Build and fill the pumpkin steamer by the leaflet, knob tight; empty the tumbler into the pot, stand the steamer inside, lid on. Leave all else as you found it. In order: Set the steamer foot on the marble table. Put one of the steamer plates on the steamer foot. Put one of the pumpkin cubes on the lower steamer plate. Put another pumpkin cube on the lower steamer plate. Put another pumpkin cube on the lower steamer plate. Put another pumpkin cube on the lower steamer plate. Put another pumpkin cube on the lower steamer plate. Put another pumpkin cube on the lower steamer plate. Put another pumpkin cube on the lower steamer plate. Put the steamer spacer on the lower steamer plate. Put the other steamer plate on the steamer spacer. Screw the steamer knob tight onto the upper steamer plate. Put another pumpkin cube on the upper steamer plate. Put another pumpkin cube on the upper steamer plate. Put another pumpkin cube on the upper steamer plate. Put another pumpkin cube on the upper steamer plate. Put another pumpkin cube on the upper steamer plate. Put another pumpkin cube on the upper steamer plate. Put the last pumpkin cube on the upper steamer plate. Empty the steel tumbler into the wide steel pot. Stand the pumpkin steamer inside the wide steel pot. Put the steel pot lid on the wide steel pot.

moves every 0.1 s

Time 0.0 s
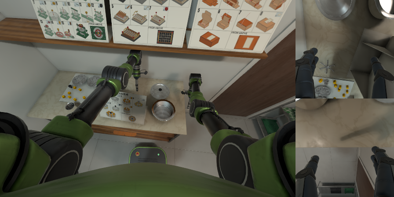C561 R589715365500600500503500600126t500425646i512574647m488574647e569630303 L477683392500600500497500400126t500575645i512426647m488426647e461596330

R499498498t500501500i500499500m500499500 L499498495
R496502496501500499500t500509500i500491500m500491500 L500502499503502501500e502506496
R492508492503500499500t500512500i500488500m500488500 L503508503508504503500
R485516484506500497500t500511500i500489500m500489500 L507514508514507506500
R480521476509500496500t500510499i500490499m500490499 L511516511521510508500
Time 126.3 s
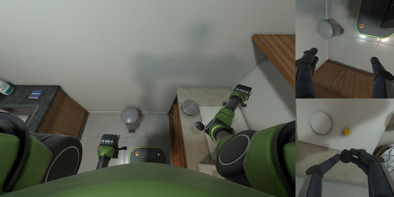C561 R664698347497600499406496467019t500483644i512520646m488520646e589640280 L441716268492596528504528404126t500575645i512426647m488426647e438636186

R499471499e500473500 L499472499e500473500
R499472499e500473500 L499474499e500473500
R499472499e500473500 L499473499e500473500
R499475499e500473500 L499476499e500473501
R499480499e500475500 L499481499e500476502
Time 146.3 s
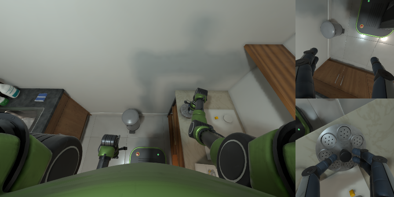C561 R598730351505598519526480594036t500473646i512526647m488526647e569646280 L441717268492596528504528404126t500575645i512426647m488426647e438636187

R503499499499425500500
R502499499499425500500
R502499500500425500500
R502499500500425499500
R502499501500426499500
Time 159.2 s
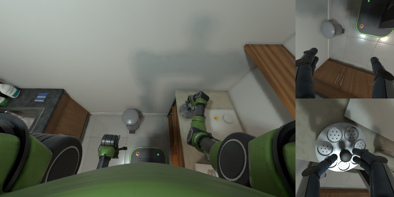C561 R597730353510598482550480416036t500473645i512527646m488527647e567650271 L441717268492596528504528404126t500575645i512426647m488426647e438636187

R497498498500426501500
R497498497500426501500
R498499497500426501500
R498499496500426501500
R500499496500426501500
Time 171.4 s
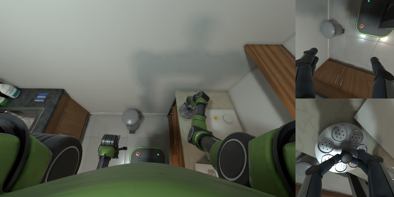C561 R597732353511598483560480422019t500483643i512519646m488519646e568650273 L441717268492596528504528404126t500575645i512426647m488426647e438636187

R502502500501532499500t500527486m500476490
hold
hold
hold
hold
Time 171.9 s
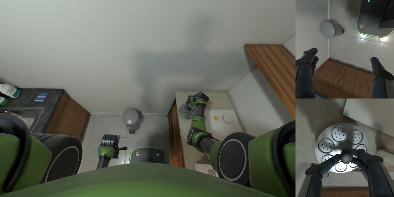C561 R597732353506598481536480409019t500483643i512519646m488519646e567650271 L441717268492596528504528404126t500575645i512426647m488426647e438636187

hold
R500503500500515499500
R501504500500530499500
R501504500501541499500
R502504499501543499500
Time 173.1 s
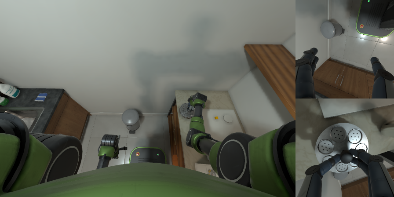C561 R598732353496598481486481403020t500482644i512520646m488520646e565651270 L441717268492596528504528404126t500575645i512426647m488426647e439636187

R501503499t500499500i500499500m500499500
R501502499t500499500i500501500m500501500
Rt500498500i500502500m500502500
R501501499t500497500i500503500m500503500
R500499499t500496500i500503500m500503500
Ri500503500m500503500
R500496499t500497500i500503500
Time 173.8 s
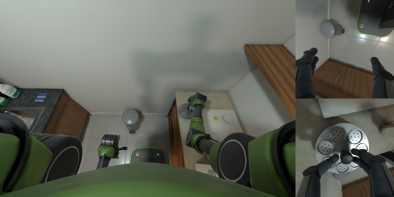C561 R597732353497598481485480403028t500478644i512523646m488524646e565651269 L441717268492596528504528404126t500575645i512426647m488426647e438636187

R500492499t500497501
R501485499t500497501
R503474498t500497501i500501500
R507465497500499499500
R518467494501497498500m500501500
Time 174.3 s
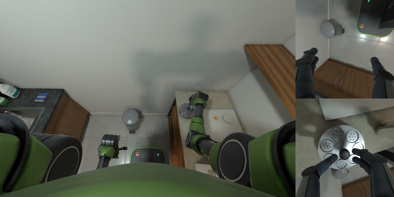C561 R598725353497598481485481403035t500473645i512526646m488526646e564652267 L441717268492596528504528404126t500575645i512426647m488426647e438636187

R531476490502495497500
R549489484503493496500
R563499480504491494500
R574505477504490493500
R579508475505489492500
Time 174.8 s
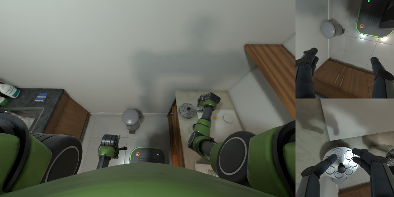C561 R618720347505599485494486401036t500473645i512526646m488526646e568652265 L441717268492596528504528404126t500575645i512426647m488426647e438636187

R582508474505488492500
R582508474506488492500
R579508475506489492500
R574510477506490493500
R561515481505492494500
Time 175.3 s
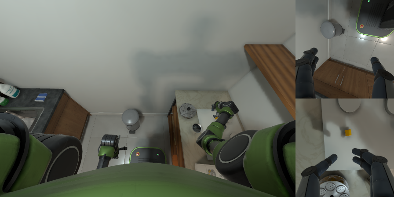C561 R651724337516599495509493401036t500473645i512526646m488526646e581649266 L441717268492596528504528404126t500575645i512426647m488426647e438636187

R546521485504494495500
R527524490502496497500
R514522494
R504514497
hold
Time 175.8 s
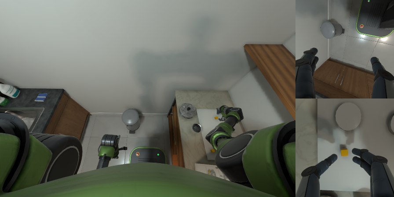C561 R664733333520598499514496401036t500473645i512526646m488526646e590644269 L441717268492596528504528404126t500575645i512426647m488426647e438636187

hold
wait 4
R499499500
hold
hold
R499504500
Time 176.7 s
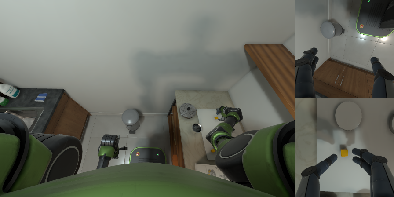C561 R664733333521598499514496401036t500473645i512526646m488526646e591644269 L441717268492596528504528404126t500575645i512426647m488426647e438636187

R499509499501500499500t500507498i500494499m500495499
R499516500t500502500i500497500m500498500
R499521500501499500500t500506499i500495499m500495499
R499520500t500515495i500488497m500488497
R499515499t500501500i500499500m500499500
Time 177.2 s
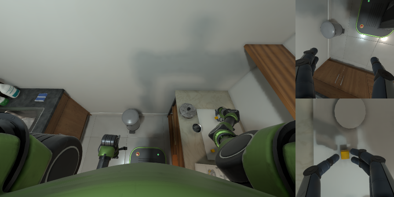C561 R664740334521598500515497401022t500481643i512520645m488520645e595641272 L441717268492596528504528404126t500575645i512426647m488426647e438636187

R499508499t500495502i500503501m500502501
Rt500490504i500507502m500505502
hold
Rt500498501i500502501m500501501
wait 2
Rt500506500i500495500m500495500
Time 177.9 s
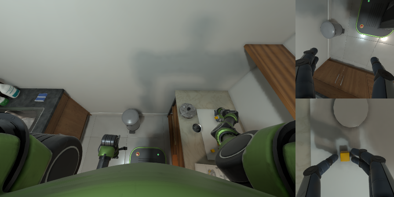C561 R664742333521598500515497401031t500475646i512524647m488523647e596639273 L441717268492596528504528404126t500575645i512426647m488426647e438636187

R499498499
Rt500506500i500494500m500495500
R499496499t500506500i500495500m500495500
R499491499t500506500i500495500m500495500
R498484500t500502499i500498499m500499499
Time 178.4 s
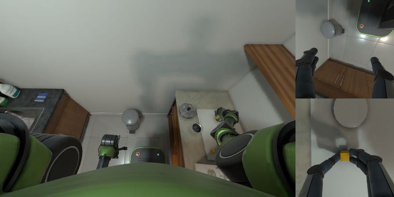C561 R664741333521598500515497401019t500482647i512518647m488518647e595640273 L441717268492596528504528404126t500575645i512426647m488426647e438636187

R493475503500497500500t500506497i500495498m500496498
R485469506500494499500t500510495i500492497m500493497
R470469513500487499500t500512495i500491497m500491497
R456473519500481500500
R443478526500474500500i500490497
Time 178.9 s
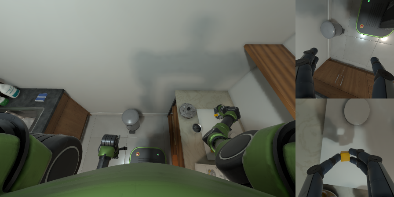C561 R658732336521598502524497403017t500483645i512518647m488517647e585646268 L441717268492596528504528404126t500575645i512426647m488426647e438636187

R435481530500470501500
R430482532500467500500
R429482533500467501500
R428482533500467501500
R429483532500467501500
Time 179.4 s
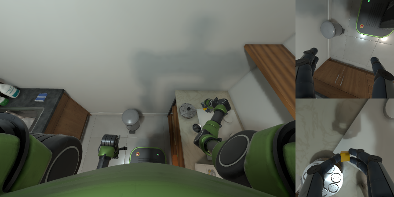C561 R632724349519598510562496422017t500483645i512518647m488517647e575650267 L441717268492596528504528404126t500575645i512426647m488426647e438636187

R435486530501469501500
R442490527501473501500
R455500521500479501500
R467510516500484501500
R480516509
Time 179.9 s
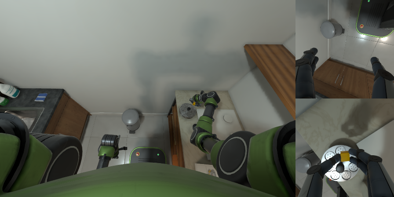C561 R607721361513598517588497453017t500483645i512518647m488517647e571650271 L441717268492596528504528404126t500575645i512426647m488426647e438636187

R490517504
R495512500500498500500
R498506499
hold
hold
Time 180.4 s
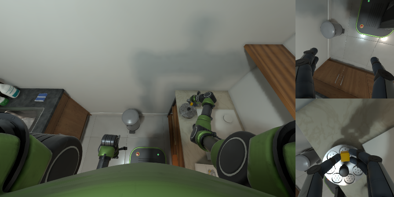C561 R604726363512598517590497457017t500483645i512518647m488517647e571649273 L441717268492596528504528404126t500575645i512426647m488426647e438636187

hold
R500507499500500499500
R500515499500501497500
R500520499t500509497i500490496m500491497
R500519499
R500512499500500499500
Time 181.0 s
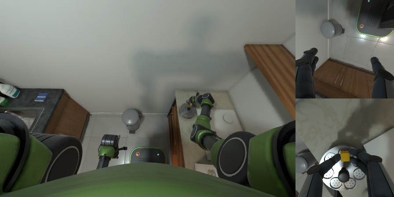C561 R604731363514598517590495456017t500483645i512518647m488517646e572648274 L441717268492596528504528404126t500575645i512426647m488426647e438636187

hold
hold
hold
R499500499
hold
hold
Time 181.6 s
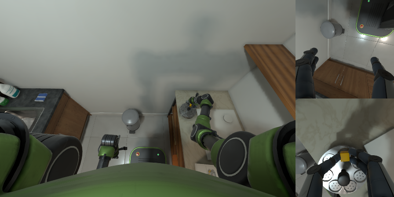C561 R604733363515597517590494456017t500483645i512517646m488517646e572648275 L441717268492596528504528404126t500575645i512426647m488426647e438636187

Rt500505499i500495499m500495499
R500500499t500501500i500499500m500499500
R500501499t500499500i500502500m500502500
R500499499t500498500i500503500m500503500
R499491499t500496500i500504500m500504500
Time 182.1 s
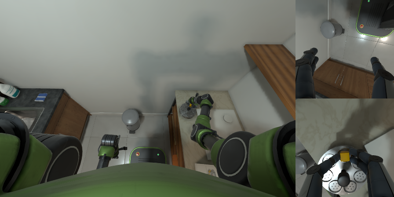C561 R604733363515597517590494456021t500481646i512520647m488519647e572648275 L441717268492596528504528404126t500575645i512426647m488426647e438636187

R500481499t500495500i500504500m500504500
R503472497500498500500i500502500
R509467493500496500500
R521472485500492499500
R533483476500488499500
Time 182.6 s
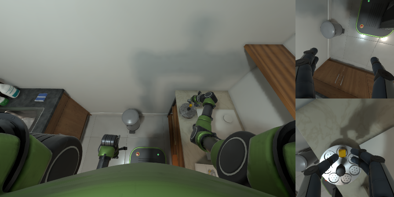C561 R607724361514597518591494460029t500476646i512523647m488523647e572649272 L441717268492596528504528404126t500575645i512426647m488426647e438636187

R545498466500484499500
R553508458499482499500
R556514449497482500500
R555515442495482500500
R550514435493483501500
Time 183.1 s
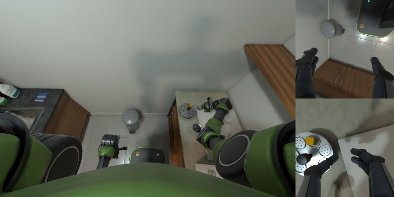C561 R627726344511598519598493482029t500476646i512523647m488523647e581647270 L441717268492596528504528404126t500575645i512426647m488426647e438636187

R545511431492484501500
R541509428491484500500
R540508427492483499500
R540508427492483498500
R540509428493483499500
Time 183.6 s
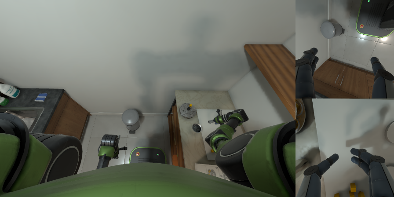C561 R645731315507599511599492507029t500476646i512523647m488523647e590645266 L441717268492596528504528404126t500575645i512426647m488426647e438636187

R541510428493483499500
R542511429493484499500
R540510427493485499500
R537506426494487500500
R530499423495488500500
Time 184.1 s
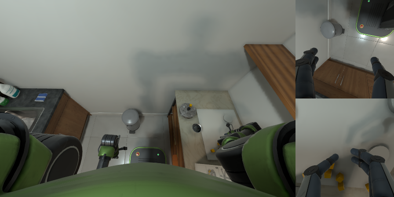C561 R661735285505600505595493529029t500476646i512523647m488523647e603640261 L441717268492596528504528404126t500575645i512426647m488426647e438636187

R522491423495489501500
R510485426496491501500
R501482433498493501500
R493487445499495501500
R491494458
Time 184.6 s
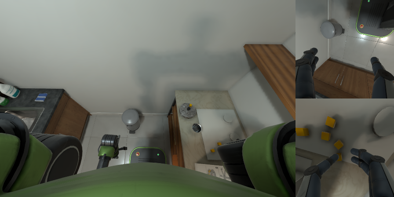C561 R666731259503600502591496540029t500476646i512523647m488523647e601643250 L441717268492596528504528404126t500575645i512426647m488426647e438636187

R493504473499498500500
R495510486
R498509494
hold
R499501499500500500500
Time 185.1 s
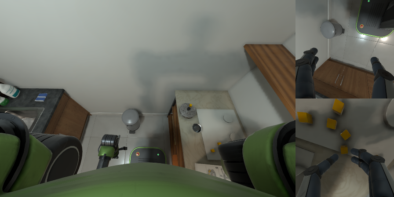C561 R664733250503600502590497543029t500476646i512523647m488523647e599644247 L441717268492596528504528404126t500575645i512426647m488426647e438636187

R499500500
hold
hold
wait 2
R499504500
R499510500
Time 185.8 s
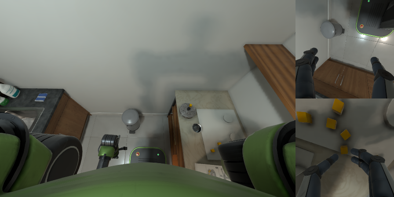C561 R664733250502600502590497543029t500476646i512523647m488523647e600643247 L441717268492596528504528404126t500575645i512426647m488426647e438636187

R498517501
R498521501
R498520501499500499500
R499515500
R498509500
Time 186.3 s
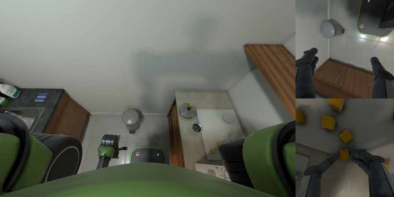C561 R664741250503600501590497543029t500476646i512523647m488523647e605640248 L441717268492596528504528404126t500575645i512426647m488426647e438636187

hold
hold
hold
hold
R500499500t500506500i500494500m500495500
hold
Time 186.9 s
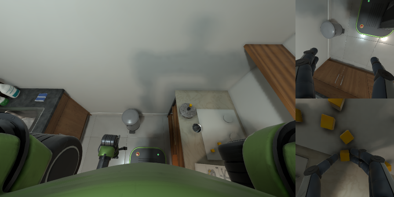C561 R664742250503600501590497543027t500477646i512522647m488522647e605640248 L441717268492596528504528404126t500575645i512426647m488426647e438636187

R500498500t500506500i500494500m500495500
R499496500t500506500i500494500m500495500
R499490500t500501500i500499500m500494500
R499483501t500505498i500496498m500497499
R498477509500501499500t500509496i500493497m500494497
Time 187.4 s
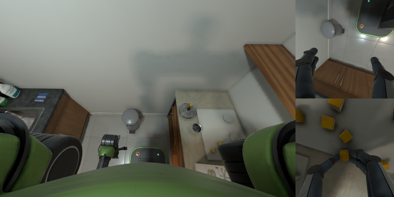C561 R664741250503600501590497543019t500481647i512517648m488517648e603641248 L441717268492596528504528404126t500575645i512426647m488426647e438636187

R497475520500504498500t500513494i500491496m500493496
R495482538500507497500t500512495m500492497
R491491553500511496500t500511496i500491497
R483497567502515496500t500510497i500490497m500491497
R474500574504518497500
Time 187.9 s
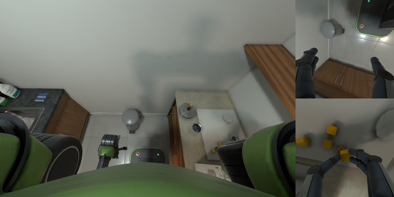C561 R662734266508600500594493533017t500483645i512517647m488518647e597645253 L441717268492596528504528404126t500575645i512426647m488426647e438636187

R466498577505519498500
R461496577504520500500
R459493577501521501500
R458491577498522502500
R457490577495521502500
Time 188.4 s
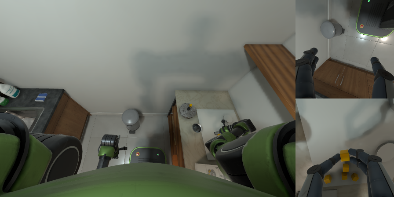C561 R648732297509600500599491504017t500483645i512517647m488518646e588647260 L441717268492596528504528404126t500575645i512426647m488426647e438636187

R456489576494519502500
R454487575495516503500
R452485572497514503500
R450481570500514502500
R449479567502515502500
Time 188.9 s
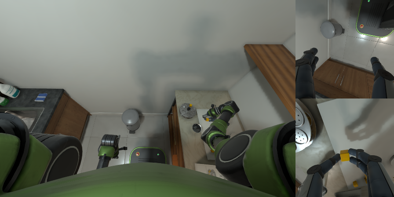C561 R630727327505599491598493482017t500483645i512517647m488518646e584645272 L441717268492596528504528404126t500575645i512426647m488426647e438636187

R450478563504516501500
R453481557506517501500
R461490547507516500500
R471502535506514500500
R482511521505509500500
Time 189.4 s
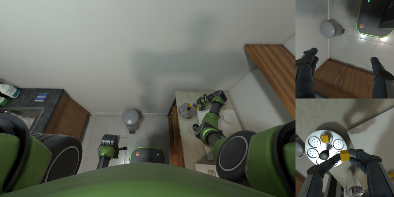C561 R613721348503600495592495462017t500483645i512517647m488518646e578646276 L441717268492596528504528404126t500575645i512426647m488426647e438636187

R491515511503505500500
R496512504
hold
hold
hold
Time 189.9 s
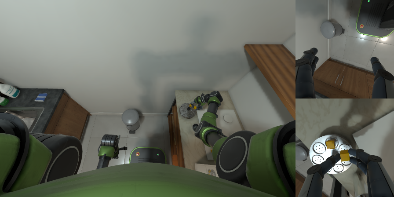C561 R610726353503600498590496456017t500483645i512517647m488518646e578645278 L441717268492596528504528404126t500575645i512426647m488426647e438636187

hold
hold
R499507498502500498500
R499515497504500495500
R498520497
R499518498
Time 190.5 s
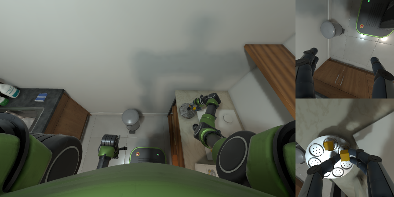C561 R610730352506600501590495456017t500483645i512517647m488518646e576646276 L441717268492596528504528404126t500575645i512426647m488426647e438636187

R499512499
R500506499
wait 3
Rt500508497i500493498m500493498
R499500499t500503499i500498499m500498499
R499501499t500499500i500501500m500501500
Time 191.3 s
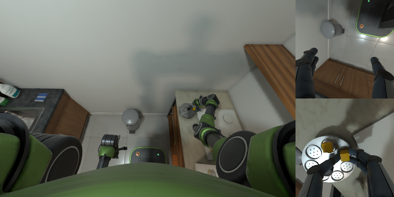C561 R610733352507600501590494456017t500483645i512517647m488518646e577646277 L441717268492596528504528404126t500575645i512426647m488426647e438636187

R499500499t500498500i500502500m500502500
R500491500t500497500i500503500m500503500
R500481498t500496500i500504500m500504500
R502473492501501500500t500495500m500504500
R505472483501503500500m500502500
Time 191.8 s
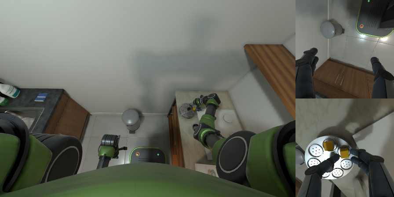C561 R610729352507600502590494456027t500478646i512522647m488522647e575647275 L441717268492596528504528404126t500575645i512426647m488426647e438636187

R512480467502505500500
R519490452503506499500
R529499438505506496500
R536505430505504492500
R541509427503501486500
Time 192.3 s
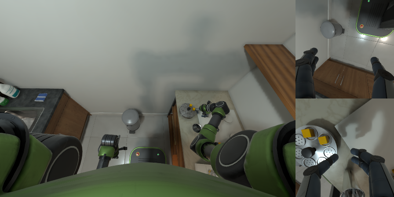C561 R619725333511599506586494449030t500476646i512523647m488523647e570653259 L441717268492596528504528404126t500575645i512426647m488426647e438636187

R543511427499498481500
R541514426497493478500
R539515425495486478500
R537513423495478482500
R538508423495472488500
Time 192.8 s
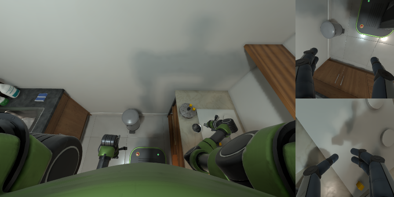C561 R637730303536593508587470461030t500476646i512523647m488523647e561656246 L441717268492596528504528404126t500575645i512426647m488426647e438636187

R537500428492474501500
R535493435489479512500
R530493448486487518500
R524499461486493518500
R515507476489497514500
